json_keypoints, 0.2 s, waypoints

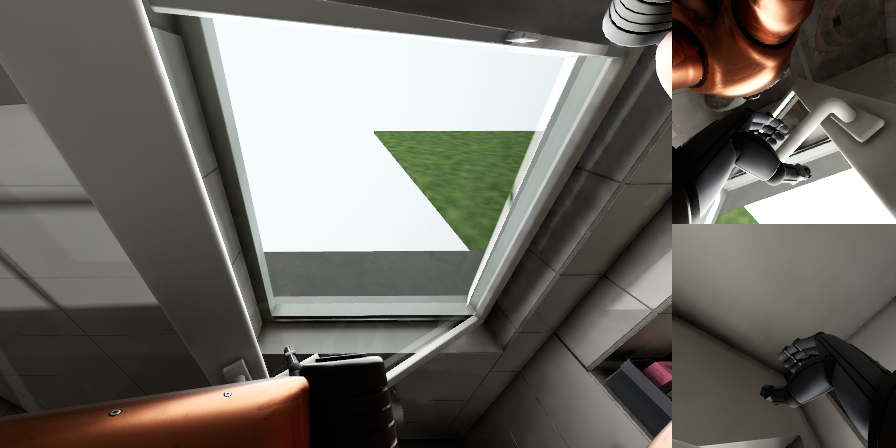R 410 -352 2254, 80 -23 55, -59 -41 69, 40, tips 13 13 104, 18 65 106, 3 65 105, -10 66 102. L 244 62 1621, 81 43 -40, 35 20 92, 52, tips 13 -6 105, 18 -74 105, 4 -68 105, -10 -71 103. Camera 70 -1 1998, 85 -1 -53, -1 -100 0
{"right": {"points": [313.1, -323.8, 2188.7, 427.2, -339.5, 2233.8, 391.8, -364.0, 2275.2], "thumb": [12.7, 13.0, 104.2], "index": [17.9, 65.5, 105.5], "middle": [3.0, 65.2, 105.0], "ring": [-10.4, 66.1, 102.2]}, "left": {"points": [147.1, 10.4, 1669.0, 256.6, 69.5, 1653.8, 231.5, 55.0, 1587.8], "thumb": [12.8, -6.2, 104.7], "index": [18.0, -73.8, 105.0], "middle": [4.0, -68.1, 105.3], "ring": [-10.4, -70.6, 102.5]}}

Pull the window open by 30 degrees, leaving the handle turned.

{"right": {"points": [311.8, -324.6, 2189.8, 426.4, -339.5, 2233.7, 391.7, -364.0, 2275.6], "thumb": [12.7, 13.1, 104.2], "index": [17.8, 65.2, 105.6], "middle": [3.0, 65.0, 105.3], "ring": [-10.4, 65.6, 102.2]}, "left": {"points": [98.4, -13.8, 1695.0, 209.6, 45.3, 1683.2, 181.2, 29.7, 1609.8], "thumb": [12.5, -3.7, 104.9], "index": [17.9, -76.0, 104.6], "middle": [3.0, -75.8, 105.2], "ring": [-10.4, -76.4, 101.7]}}
